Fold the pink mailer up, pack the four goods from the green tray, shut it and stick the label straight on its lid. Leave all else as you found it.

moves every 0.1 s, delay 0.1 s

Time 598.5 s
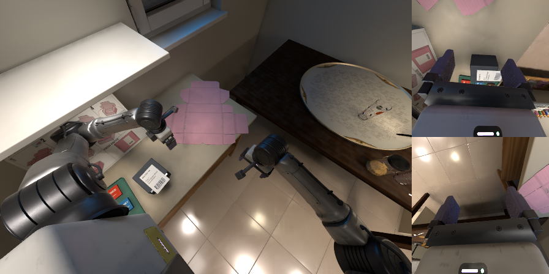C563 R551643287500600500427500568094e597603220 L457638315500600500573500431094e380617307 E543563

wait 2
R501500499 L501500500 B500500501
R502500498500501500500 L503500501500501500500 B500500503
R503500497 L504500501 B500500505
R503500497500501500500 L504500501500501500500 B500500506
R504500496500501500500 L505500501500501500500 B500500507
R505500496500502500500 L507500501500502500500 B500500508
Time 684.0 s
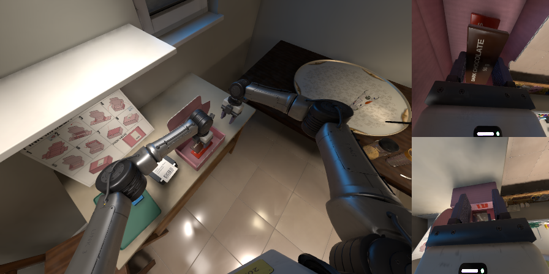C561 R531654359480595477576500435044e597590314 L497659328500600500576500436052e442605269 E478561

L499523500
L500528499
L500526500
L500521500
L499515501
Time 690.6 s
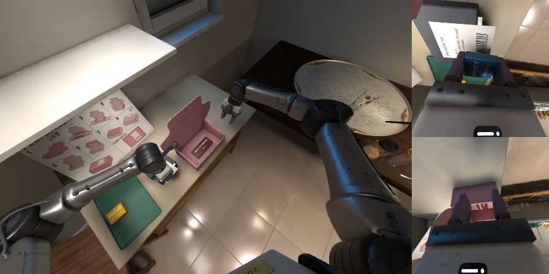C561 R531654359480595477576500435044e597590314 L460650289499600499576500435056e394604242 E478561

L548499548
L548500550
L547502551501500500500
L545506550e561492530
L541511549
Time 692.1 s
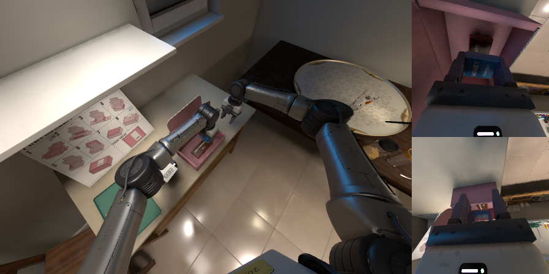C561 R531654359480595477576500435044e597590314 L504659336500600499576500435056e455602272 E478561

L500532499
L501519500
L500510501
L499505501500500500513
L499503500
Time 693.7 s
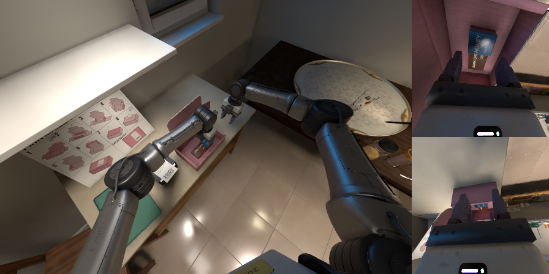C561 R531654359480595477576501435044e597590314 L500656331499600500576500435065e448603271 E478561

L462484454
L458492451
L456497450e440504470
L455499449e442502466
L454500449e446502462
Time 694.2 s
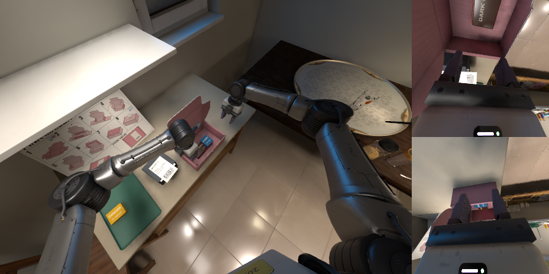C561 R531654359480595477576501435044e597590314 L479650306500600500576500435066e417604260 E478561

L454501450e449501458
L454501450e452498455
L452502452
L450503456500501500500
L446504460500502500500
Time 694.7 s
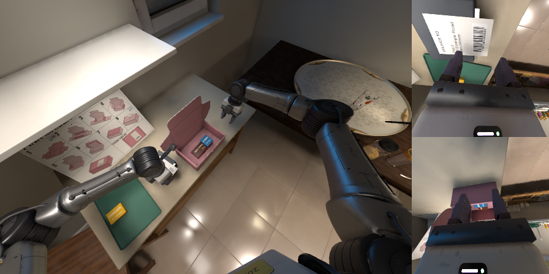C561 R531654359480595477576501435044e597590314 L455650281500600500576500435066e390604237 E478561

L444504465499503500500
L442505468499504500500
L441506470499504501500
L442508469500503501500
L445511468500503500500
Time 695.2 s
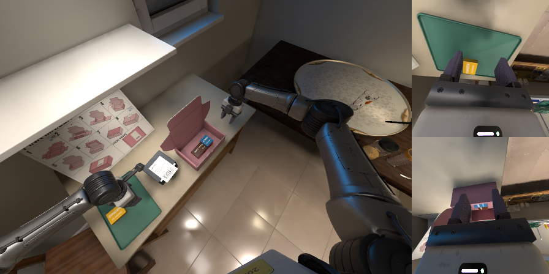C561 R531654359480595477576501435044e597590314 L424653263499600500572500430066e372597206 E478561

L450517465
L457521465
L475515477
L491505491
hold
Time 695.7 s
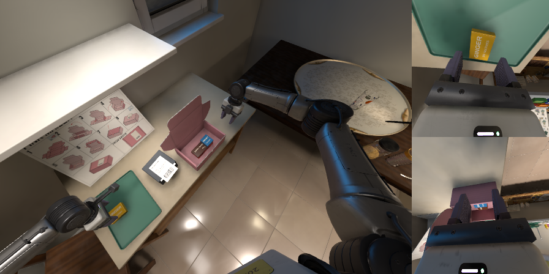C561 R531654359480595477576500435044e597590314 L403660248500600500570500429066e367589180 E478561

L501500502500501500500
hold
hold
L501519500500499500500e501505506
L502537500e502511510
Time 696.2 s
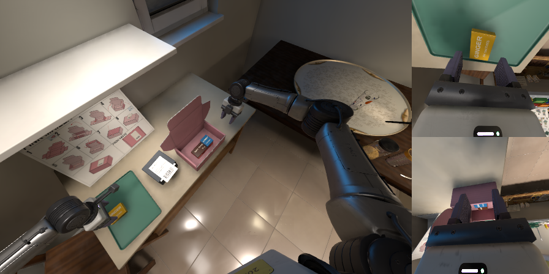C561 R531654359480595477576500435044e597590314 L404661248500600500570500428066e367589180 E478561

L502536500500499500500e503514509
L501524500
L499515500
L500510500500500500496
L500507500
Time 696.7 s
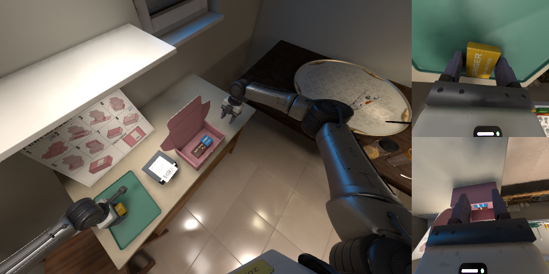C561 R531653359480595477576500435044e597590314 L404675248500600500571500429066e368594183 E478561

L500505500
hold
hold
L500500499500500500496
hold
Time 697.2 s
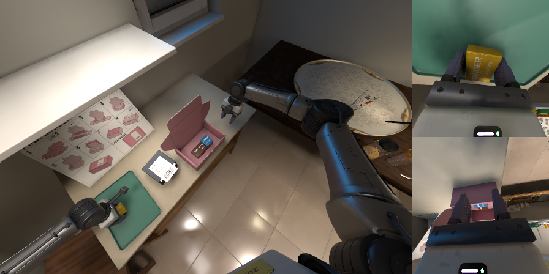C561 R531653359480595477576501435044e597590314 L404677248500600500571500429058e369595184 E478561

L500500500500500500496
hold
L500499500500500500496
hold
L501496501500500500496
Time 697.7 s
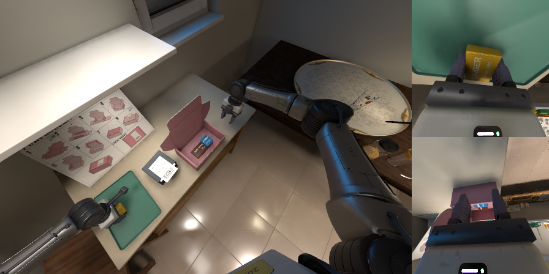C561 R531653359480595477576501435044e597590314 L404677248500600500571500429052e369595184 E478561

L505477504
L511456508
L521452516
L533460523
L544471529500499500500
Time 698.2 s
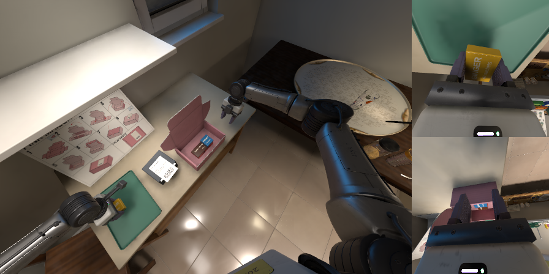C561 R531654359480595477576501435044e597590314 L411661253500600500571500429051e368592186 E478561

L550478532500498500500e511511554
L551485533500498500500
L552489535500497500500
L553494535500496500500
L553495536500497500500
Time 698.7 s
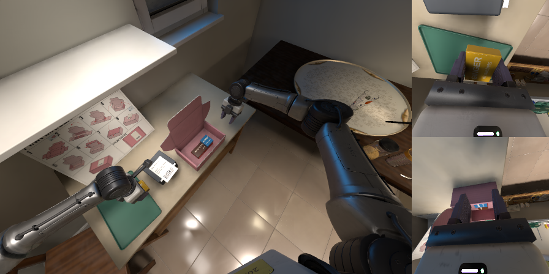C561 R531654359480595477576500435044e597590314 L437651270499600499574500432051e375599213 E478561

L551496538500497499500
L550497540e538507553
L548499541501499500500e541504550
L547499543e545503546
L546500543e547502541
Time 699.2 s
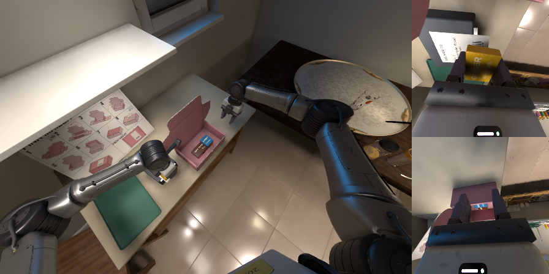C561 R531653359480595477576500435044e597590314 L464650291499600499576500435051e394604243 E478561

L545502545e549500538
L542506545
L539511545
L533520542
L527526536
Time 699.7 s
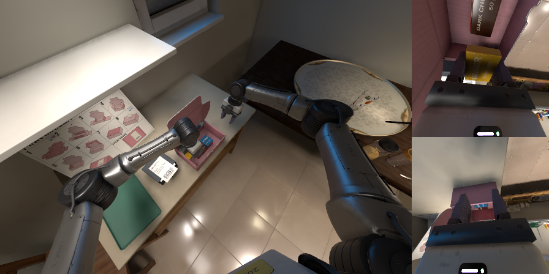C561 R531654359480595477576500435044e597590314 L487653315499600499576500435051e421605262 E478561

L515519521
hold
hold
hold
hold
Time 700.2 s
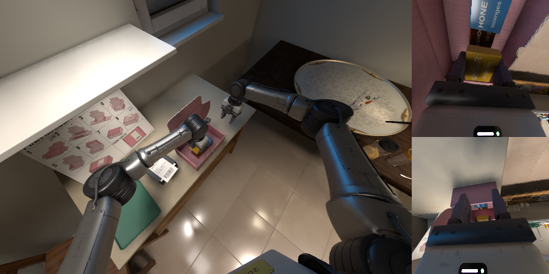C561 R531654359480595477576501435044e597590314 L492659322499600500576500435051e434606266 E478561

hold
L500519500
L499535500
L500533499
L500519500500500500500
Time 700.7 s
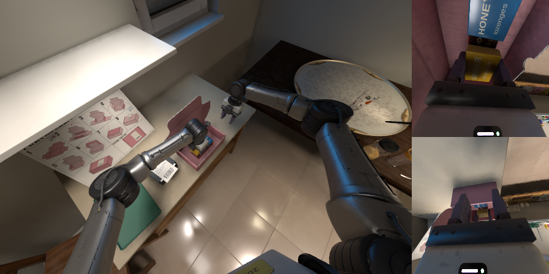C561 R531654359480595477576500435044e597590314 L492668322499600500576500435051e435610265 E478561

L500510501
L499505501500500500513
hold
hold
L500503500
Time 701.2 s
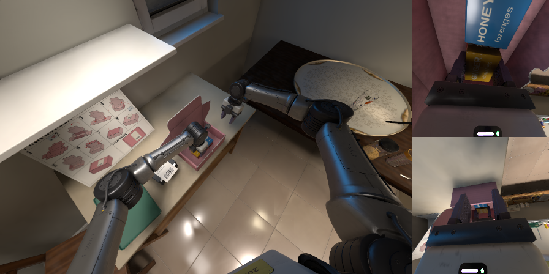C561 R531654359480595477576501435044e597590314 L492672322500600500576500435054e437612264 E478561

L500501500
hold
hold
hold
L498474497500500500480e489486504
L496449494e479476506
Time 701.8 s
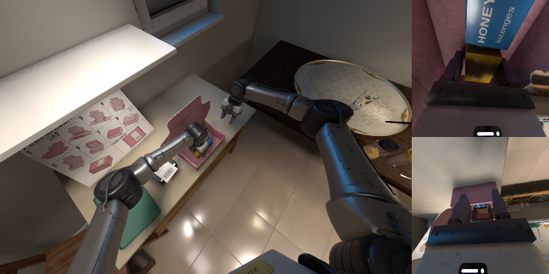C561 R531654359480595477576500435044e597590314 L492672322500600499576500435064e437613264 E478561

L488441488e471476502
R498498502 L482450478500500500500e465482495
R492491508 L473461469501500500500e456486486
R485484517501500501500 L465472464502500500500e451491479
R480478523 L457481462503500500500
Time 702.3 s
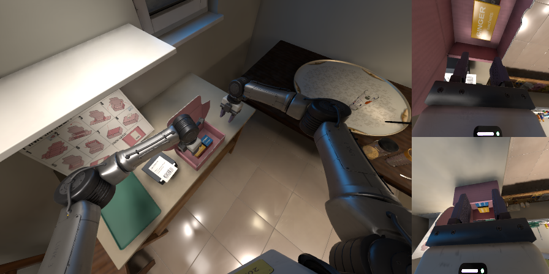C561 R529651361480595477576501435044e595590315 L483646312500600502576501435044e420602263 E478561

R481478523501500501500 L452486463504500500500
R481478522501500501500 L450488470503500499500
R482479522501500501500e469488507 L450487480502500499500
R481478523501500501500e466487506 L452486498501500500500
R483480522502500501500e468488505 L458486512
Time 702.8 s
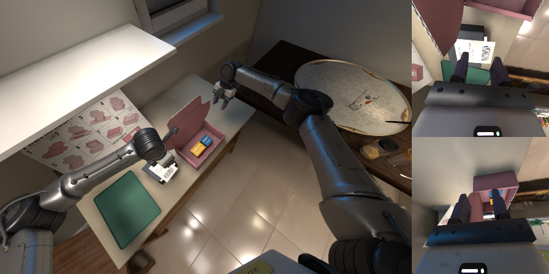C561 R519640374477595479576504436044e580585319 L458639297501600508576505435044e395599245 E478561

R490488514501500501500 L474491512
R497495505 L491496505
hold
hold
L500500500
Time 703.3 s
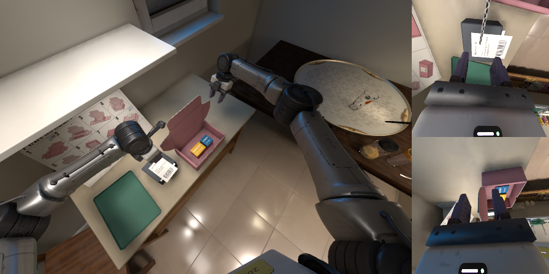C561 R515635378476595479576505436044e571582320 L449635301500600508576505435044e389595241 E478561

hold
R500501501
hold
hold
hold
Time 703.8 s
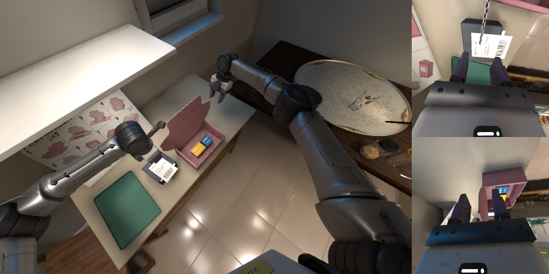C561 R515635379476595480576505436044e570582320 L449635301500600508576505435044e389595241 E478561

R490500491499500498500 L507501512499500498500
R480501482498499497500 L515502524498500497500
R474502478497498496500 L519502529497501496500
R477502479497499496460 L517502527497501496460
R485502486498499498460 L510501517498501498460
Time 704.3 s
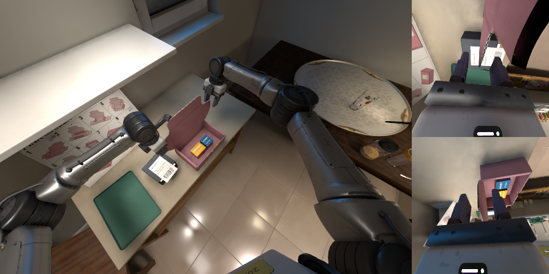C561 R507636372481595476577499437044e568582320 L455636310505600504576499435044e395596248 E478561

R495501495499500499460 L504500506500500500460
L501500500500500500460
R500500500500500500460
R500500500
hold
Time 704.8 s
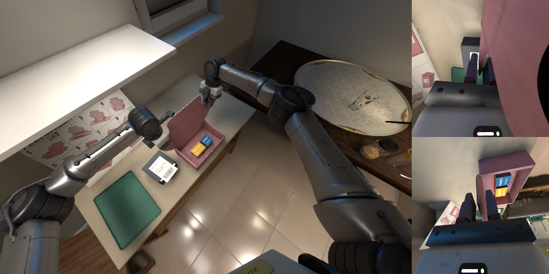C561 R504636369483595475577498437018e567583320 L457636313506600503575497434010e399596251 E478561

hold
hold
hold
R500500500500502500500 L500500500500498500500
R502499498499512499500 L503500499499488499500
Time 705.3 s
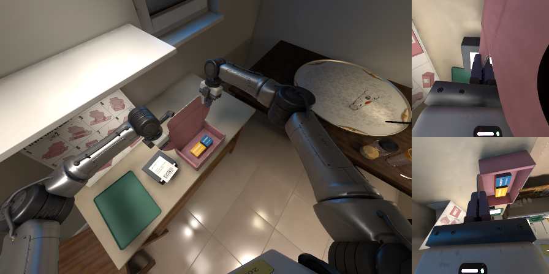C561 R504636369482595475577498437002e567583320 L457636313506600503576497435002e399596251 E478561

R503499495499522498500 L506500497498477499500
R504499493499528497500e523496500 L509499496497472499500
R504499493499529497500 L510499496497471499500e504503502
R502499492500529497500 L510499498497471499500e506502504
R502499492500529497500 L510499500497471500500
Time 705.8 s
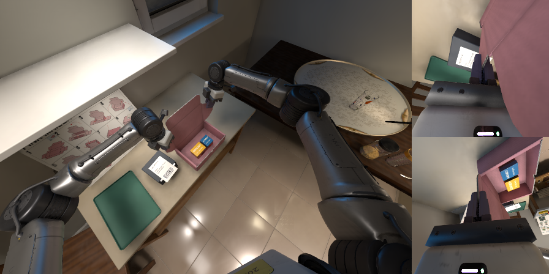C561 R506636366477596483544494410002e576582320 L460636311506600502596494472002e401598252 E478561

R502499491500529497500 L511499500497471500500
R501499490501529498500 L512499501498471500500
R500499490501529498500 L512499502498471501500
R499500490501529499500 L512500503498471502500
R499500490502528499500 L512500504499472502500
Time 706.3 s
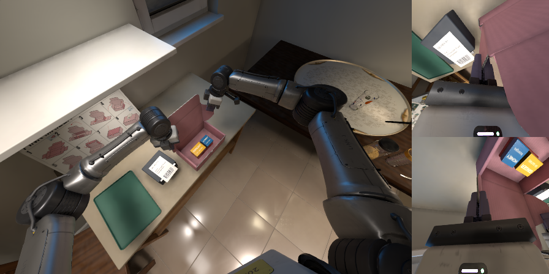C561 R507636362475597498491495401002e585580319 L466635312505600501597495526002e405600254 E478561

R499500489502528500500e509494499 L512500504499472502500
R498500489502529500500 L512501505500471502500
R497501490503528501500 L512501505501472503500
R500502489504525505500 L513503503504476506500e514501508
R504505488507520509500 L515506499508481509500e510492509
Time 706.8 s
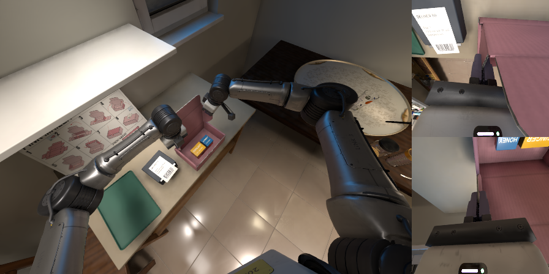C561 R506636356478596516443500418002e590578318 L472636314498600502571500570002e412603258 E478561

R510509486512513515500 L516511494513488514500e509488510
R515513485515506520500 L517515489517494519500e513493510
R517516485517502522500 L517518487519498521500e518493512
R516518487518500521500 L515520487518500521500e522489515
R512518490516499518500 L511519490516501520500e523484516
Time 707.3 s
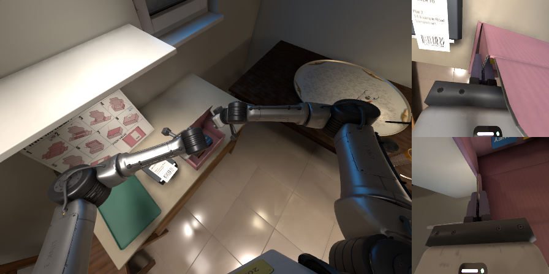C561 R512642349452576544430497429002e609586310 L480642309467590528560497580002e419599263 E478561

R509517492514498515500 L508518492514501518500e525489514
R507515494513499513500 L506517494512501516500e525500509
R506515495513499513500 L505517494511501515500e527500509
R505515495512499513500 L505517495511501515500e529496510
R505515496511499511500 L504515497510501513500e527500507
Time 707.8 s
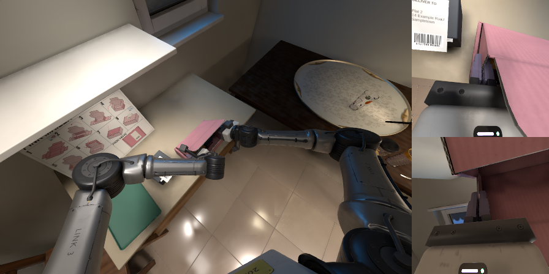C561 R516650345433545559433496426002e621603296 L484651305443566548562497578002e433595270 E478561

R503510498507499506500 L503510498506501509500
R501504499 L501504499
hold
hold
R499500501500500499513
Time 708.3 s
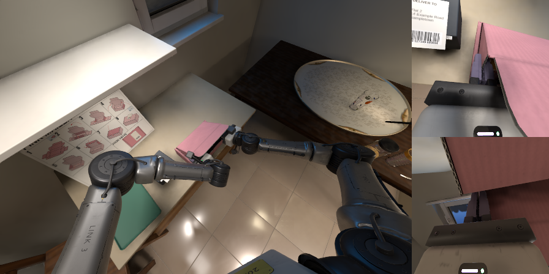C561 R518653344429534562434497425002e624613288 L485655304437557553563497577002e440595272 E478561

hold
hold
hold
hold
hold
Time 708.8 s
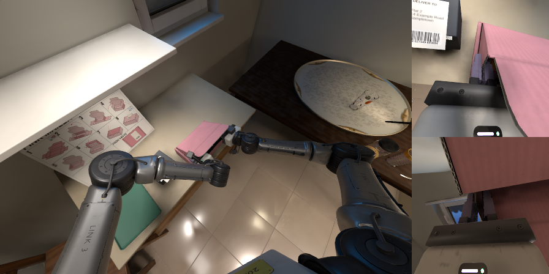C561 R518653344429534562434497425015e624613288 L485655305437556553563497577002e440595272 E478561

R507493495
R520481486501499499500
R530472477503497497515
R532467473504496495500
R525469475507494491500
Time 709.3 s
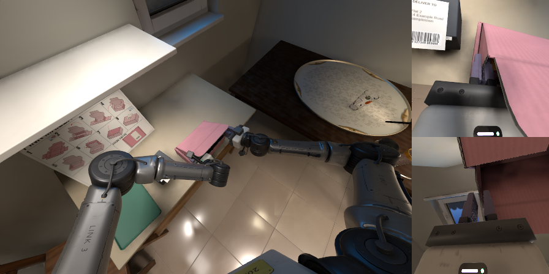C561 R527645337429535561436501423015e632606285 L485655305437557553563498577002e440595272 E478561

R515474480512489485500
R506479485518485479500
R500483488521482475500
R497486490523480473500
R496486491524479471500
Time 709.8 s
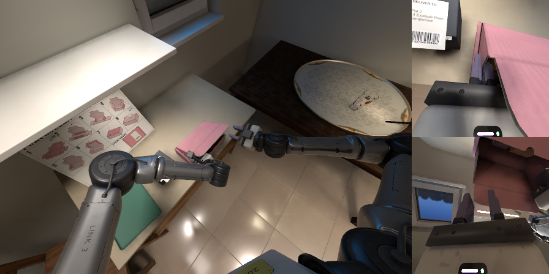C561 R532633328428543554463542417030e641589283 L485655305437556553563498577002e440595272 E478561

R496486491524480471500
R496486491524480471500
R494488491523480472500
R491489490521481474500e489488515
R483494486518485478500
